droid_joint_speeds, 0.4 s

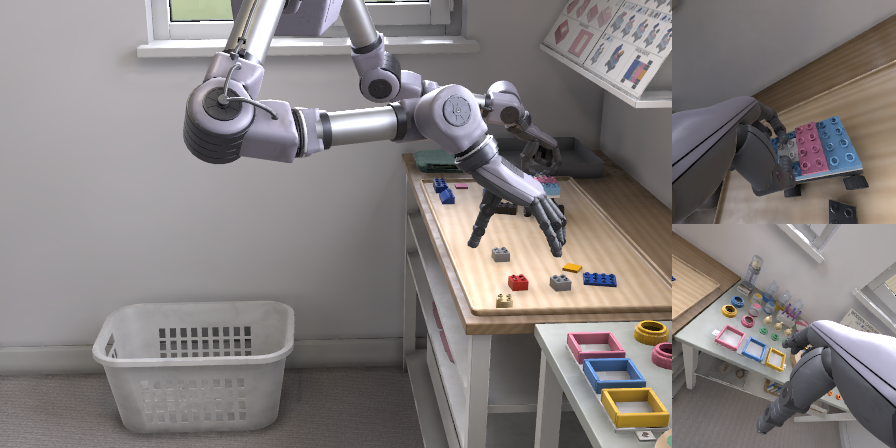R joints -24 51 126 27 -58 32, 397 -406 255, 0 0 -100, 100 0 0, 96, tips 15 -12 123, 26 105 124, 5 106 125, -16 106 122, -40 102 103. L joints 11 24 67 12 -45 22, 515 506 87, 0 -3 -100, -91 -42 2, 9, tips 14 -28 108, 22 -58 110, 5 -45 63, -12 -43 55, -28 -40 51. Torso joints 736. Base. Camera 307 -1675 732, -13 93 -34, 99 13 -1

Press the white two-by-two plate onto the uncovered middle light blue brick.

[0.00, 0.00, 0.00, 0.00, 0.00, 0.00, 0.00, 0.000, 0.000, 0.000, 0.000, 0.000, 0.000, 0.000, 0.000, 0.000, 0.000, 0.000, 0.000, 0.000, 0.000, 0.000, 0.00, 0.00, 0.00, 0.00, 0.00, 0.00, 0.83, 0.001, 0.015, -0.001, 0.001, -0.017, -0.001, 0.000, 0.001, 0.004, 0.000, 0.001, 0.004, 0.000, 0.001, 0.003, 0.000, 0.000, 0.000, 0.000]
